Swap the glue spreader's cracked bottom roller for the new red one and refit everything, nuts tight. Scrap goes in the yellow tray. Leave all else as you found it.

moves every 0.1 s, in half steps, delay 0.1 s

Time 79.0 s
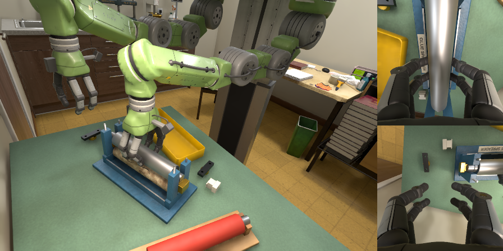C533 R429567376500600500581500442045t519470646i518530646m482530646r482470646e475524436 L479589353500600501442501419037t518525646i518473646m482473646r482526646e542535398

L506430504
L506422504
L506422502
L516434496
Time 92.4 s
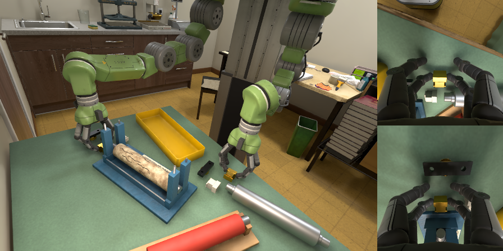C533 R435609385509599494558500581040t519472646i518528647m482522647r482479647e479547448 L550609365494599492581500442052t519534647i518466646m482478645r482522645e596571431

R502494502t500496500i500504500m500502500r500498500 L502496500t500504500i500496500m500498500r500502500
R502478502t500491500i500508500m500512500r500488500 L500486500m500497500r500504500
R502458502t500491501i500509500m500514500r500485500 L498474496t500501500i500499500m500493500r500507500
R502428502t500495501i500505500 L492466488t500499500i500501500m500490501r500511501
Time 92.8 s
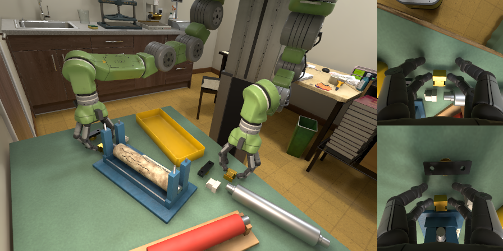C533 R435607385509599494558500581050t519467646i518533647m482526647r482475647e479547448 L550608365494599492581500442060t519538647i518462646m482476645r482524645e596571431

R502404504t500499500i500502500 L485464476m500491501
R502392502500498502500 L475460461502500498500m500494501r500506501
R506390498 L467458447t500499500r500503501
R520398487502500500500 L458450435502500498500m500498500
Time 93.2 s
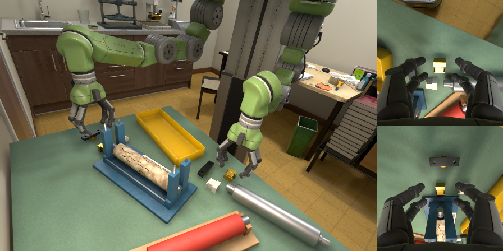C533 R435589385508599493558501581060t519462647i518538647m482537647r482463647e479539448 L547601360495600493581500442058t519537647i518463646m482466646r482534646e591566424

R537412477504500500500 L454446427502500498500r500501500
R557436463504500502500 L452440423502500498500m500499500
R573458454504500504500 L452440421502500498500
R585482444504500504500 L452440421502500498500
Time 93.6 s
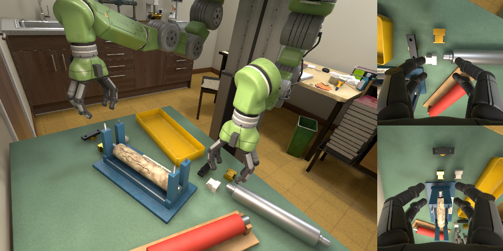C533 R442571380507600495558500582060t519462647i518538647m482537647r482462647e482527444 L537590345497600495581500442058t519537647i518463646m482464646r482536647e580554408

R594502438504500504500 L452440421502500500500
R600520435504500504500 L450440423502500500500
R600534435502498506500 L452442423502498500500
R592546440502498504500 L456446433500500500500
